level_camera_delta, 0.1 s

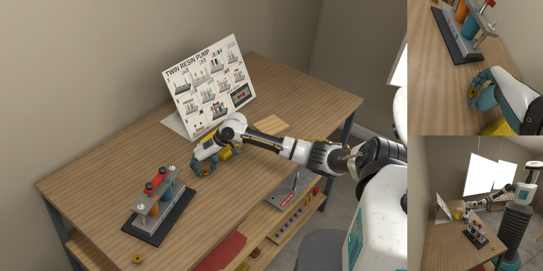R 3 1044 982, -1 100 1, -98 -1 -18, 25, tips 15 25 125, 23 66 126, 6 65 126, -10 40 66, -22 39 60. Base. Camera 1061, 0 66 75, 100 0 0

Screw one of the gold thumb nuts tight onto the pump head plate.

R500500500500500500485t500506499i500499500m500499499r500500499l500500499 B500500500
